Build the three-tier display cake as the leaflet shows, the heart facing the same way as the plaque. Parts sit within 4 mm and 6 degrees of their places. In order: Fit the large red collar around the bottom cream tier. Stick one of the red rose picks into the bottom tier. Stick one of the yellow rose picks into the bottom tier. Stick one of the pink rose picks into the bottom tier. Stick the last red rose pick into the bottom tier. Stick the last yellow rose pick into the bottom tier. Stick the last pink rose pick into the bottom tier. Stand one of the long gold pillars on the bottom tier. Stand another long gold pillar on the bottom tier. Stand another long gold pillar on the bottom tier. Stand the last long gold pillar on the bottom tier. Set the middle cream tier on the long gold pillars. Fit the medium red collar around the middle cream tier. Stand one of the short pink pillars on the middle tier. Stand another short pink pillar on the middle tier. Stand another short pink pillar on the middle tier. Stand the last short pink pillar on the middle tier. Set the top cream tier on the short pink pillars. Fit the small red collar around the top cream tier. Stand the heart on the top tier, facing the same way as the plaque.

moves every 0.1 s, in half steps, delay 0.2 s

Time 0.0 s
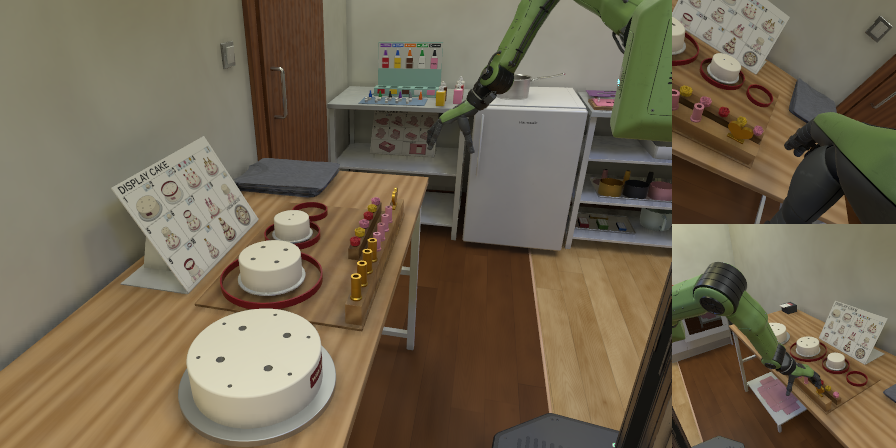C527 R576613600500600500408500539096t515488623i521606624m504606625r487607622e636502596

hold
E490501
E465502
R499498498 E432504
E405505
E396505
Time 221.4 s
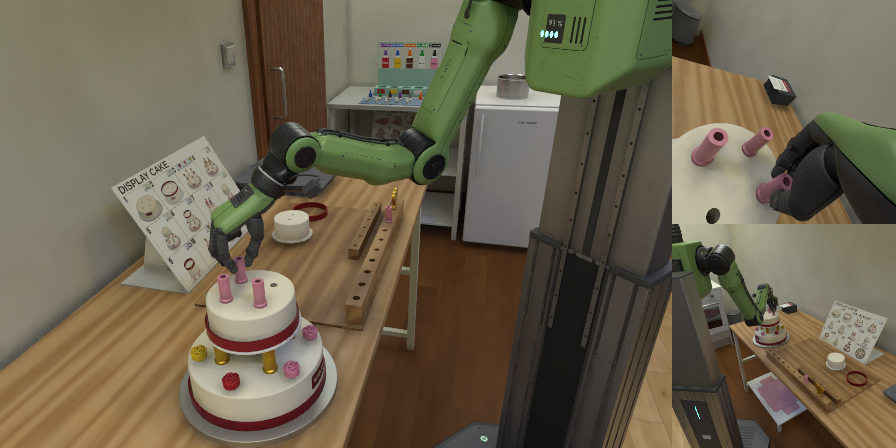C527 R452611440490599509411495455011t514531624i523558626m506556625r490543556e536581488

R500496500t500496500i500504500m500504500
Rt501491500i500512500m500513500r500498504
R500492500t501494500i500510500r500499505
R500474500500502500500t501497500r500499505
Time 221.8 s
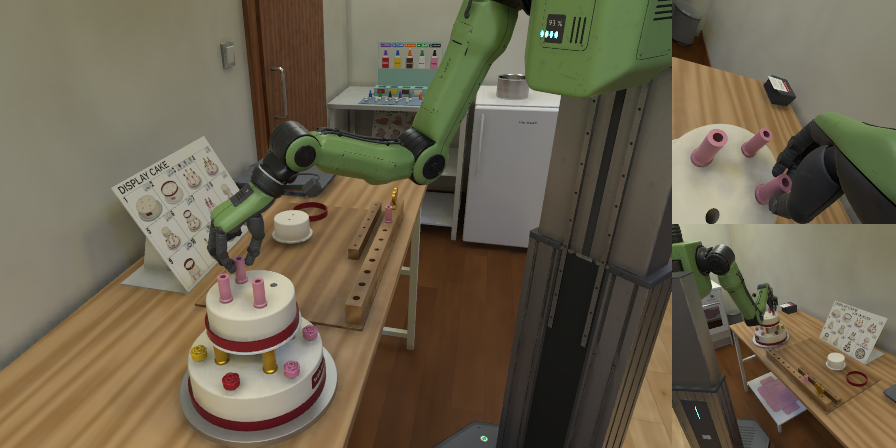C527 R452610440490599509411495455018t513528624i523561626m506559625r490543556e536581488

R503456505500504500500r500499506
R513458532500512498500
R525478562498522498500r500499504
R534510580498526498500
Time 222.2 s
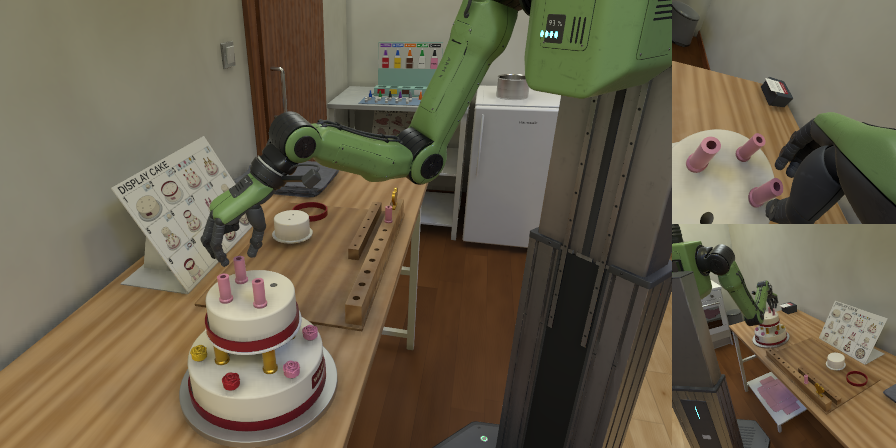C527 R453605440490599509410495457034t514522624i523571626m506571625r490541562e535581488

R538538585497526495500
R540550585497528495500
R538554583494528497500
R538554581494526497500
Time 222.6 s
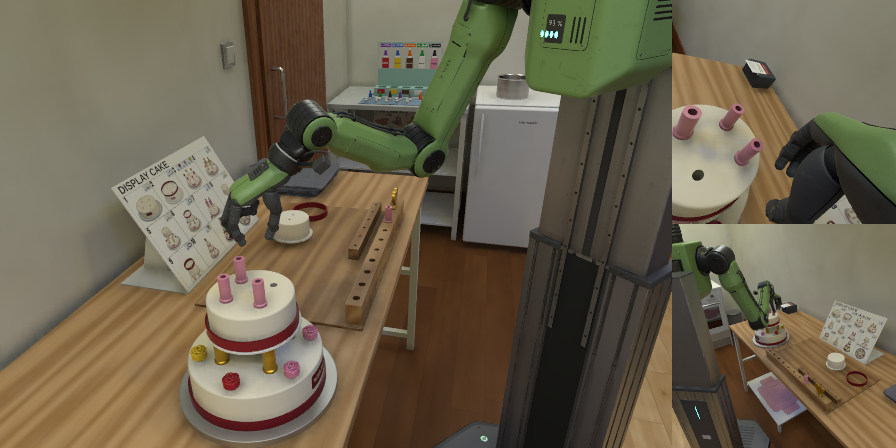C527 R459606455494599509404496473034t514522624i523571626m506571625r490540566e539582502

R540554581494526497500
R542554581494524497500
R542554581494522497500
R540554581496520497500
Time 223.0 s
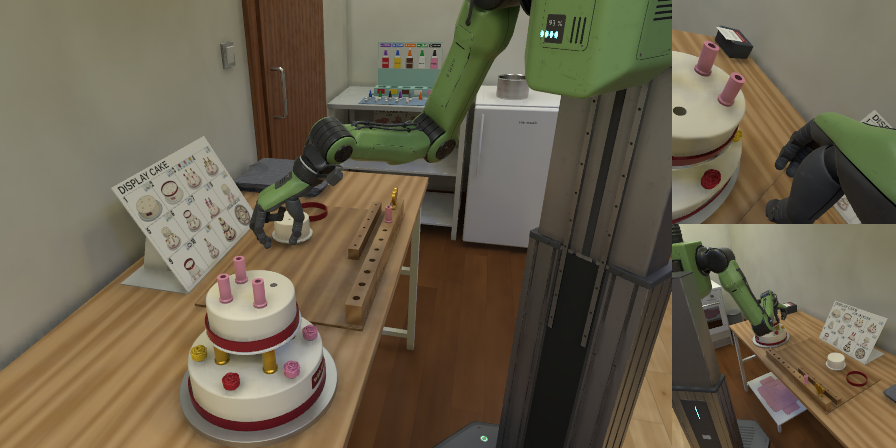C527 R468617472497600505400497493034t514522624i523571626m506571625r490540566e549580521

R540554581496516497500
R537550578496512497500
R534544572
R526536557498504498500
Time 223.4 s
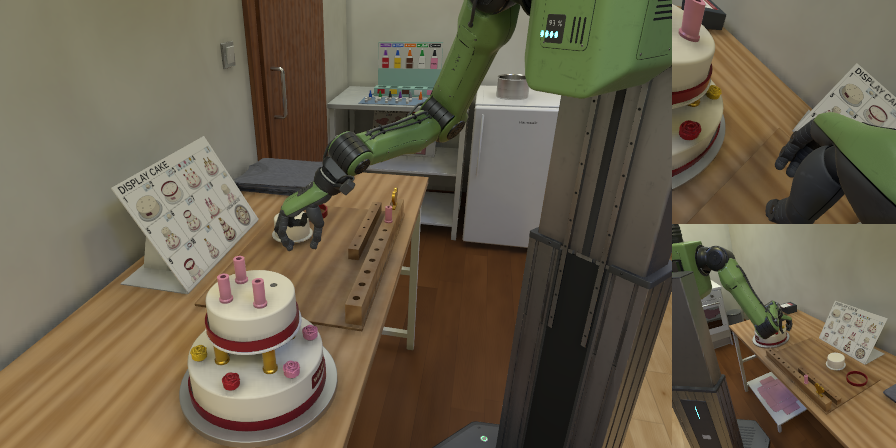C527 R477629490499600502400499508034t514522624i523571626m506571625r490540566e556573537

R518526541
R509514522500500500500
R503504507
hold
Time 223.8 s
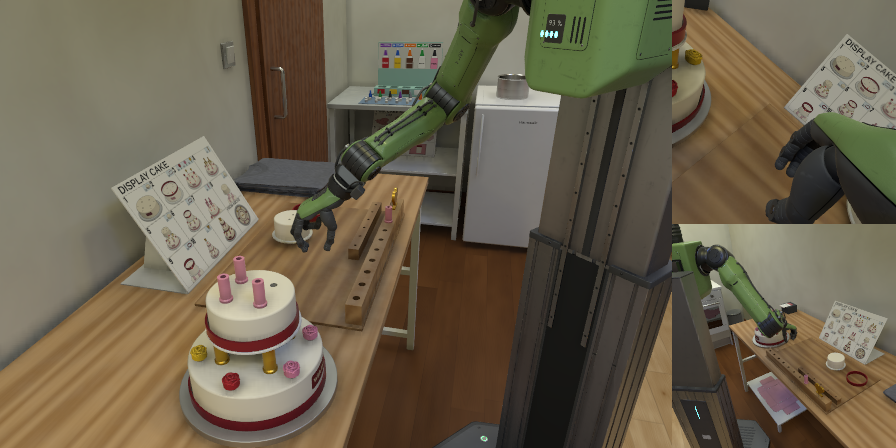C527 R482637502500600500401500511034t514522624i523571626m506571625r490540566e560566547

hold
hold
B500500493
B500500482
R502500500 B500500467
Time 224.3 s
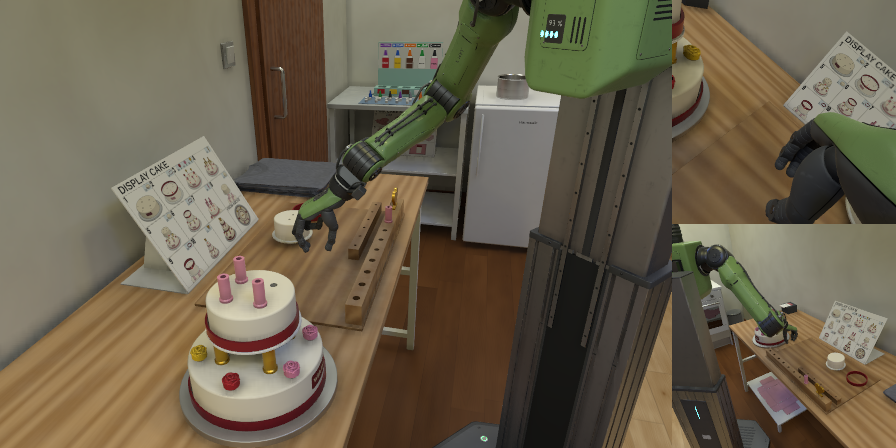C527 R483637503500600500401500511034t514522624i523571626m506571625r490540566e560565548

R502500502 B500500455
B500500444
R502500502 B500500436
R502500502 B499500429
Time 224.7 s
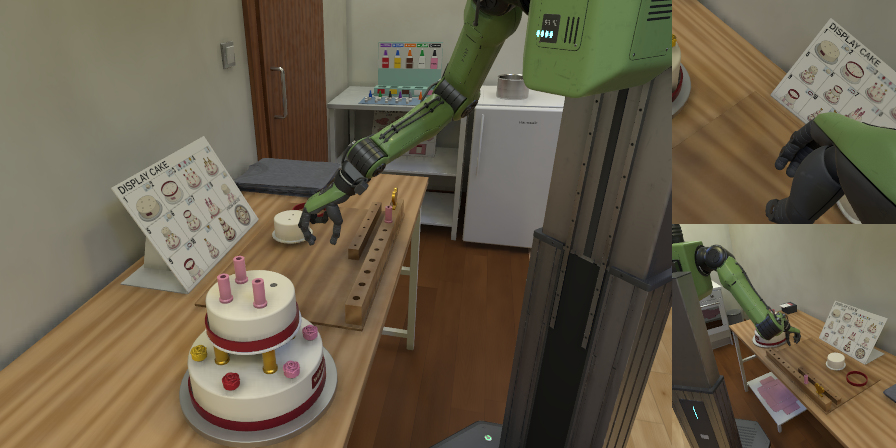C527 R486637514500600500402500519034t514522624i523571626m506571625r490540566e567565551

B499500424
B500500422
B501500424
B500500427
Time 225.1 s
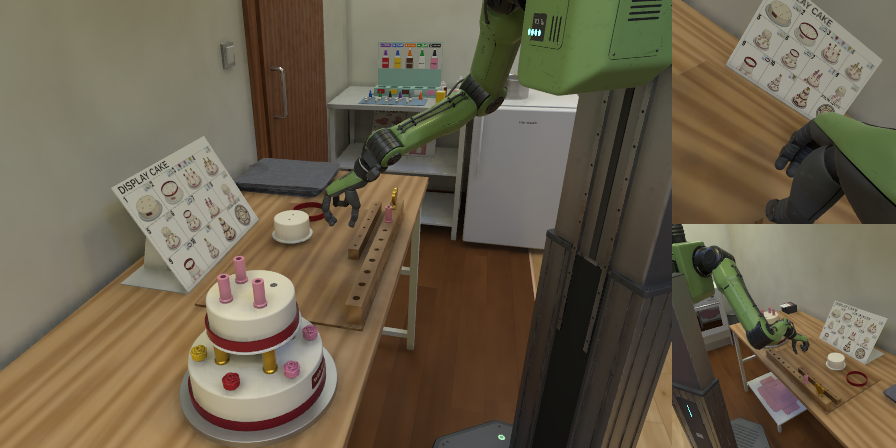C527 R499638538500600500408500539034t514522624i523571626m506571625r490540566e586565558

B500500433
B500500441
B500500450
B500500462
